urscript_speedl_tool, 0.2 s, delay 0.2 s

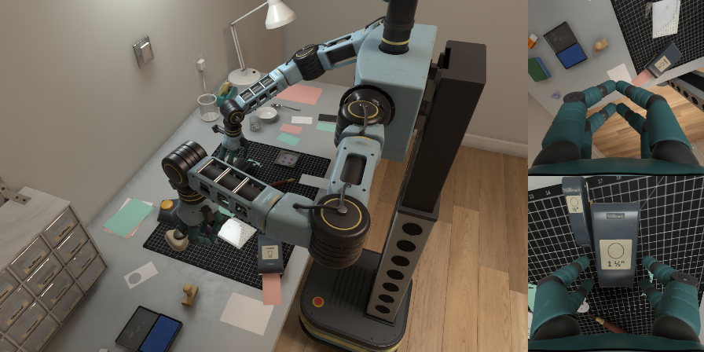R -152 938 1057, -7 100 5, 53 -1 85, 68, tips 19 -43 131, 19 42 131, -19 43 131, -19 -42 131. L -167 691 524, 0 100 0, 74 0 68, 0, tips 18 6 130, 19 -7 131, -19 -6 130, -19 7 130. Camera 1740, -3 70 72, 100 4 0

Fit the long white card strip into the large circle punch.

speedl(in_tool([0.001, 0.002, 0.005, 0.00, 0.00, 0.00]), a=5) # right
rq_move(99) # right
set_thumb([0.000, 0.000, 0.000]) # right
set_index([0.000, 0.000, 0.000]) # right
set_middle([0.000, 0.000, 0.000]) # right
set_ring([0.000, 0.000, 0.000]) # right
speedl(in_tool([0.000, 0.000, 0.000, 0.00, 0.00, 0.00]), a=5) # left
rq_move(255) # left
set_thumb([0.000, 0.000, 0.000]) # left
set_index([0.000, 0.000, 0.000]) # left
set_middle([0.000, 0.000, 0.000]) # left
set_ring([0.000, 0.000, 0.000]) # left
